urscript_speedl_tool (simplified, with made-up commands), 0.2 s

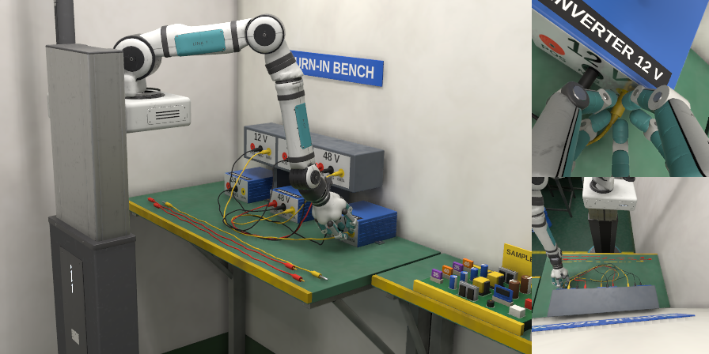R 243 695 2046, 52 75 41, 41 21 -89, 22, tips 0 -19 146, 16 -5 145, 11 15 146, -11 16 146, -18 -5 146. Base. Camera 752, 0 25 97, 100 -1 0

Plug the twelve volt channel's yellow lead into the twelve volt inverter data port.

speedl(in_tool([-0.014, 0.006, -0.047, -0.02, 0.00, 0.02]), a=5)
rq_move(213)
set_thumb([0.000, 0.000, 0.000])
set_index([0.006, -0.001, 0.004])
set_middle([0.000, 0.000, 0.000])
set_ring([-0.003, 0.007, -0.002])
set_little([0.000, 0.000, 0.000])
set_base([0.000, 0.000, 0.00])
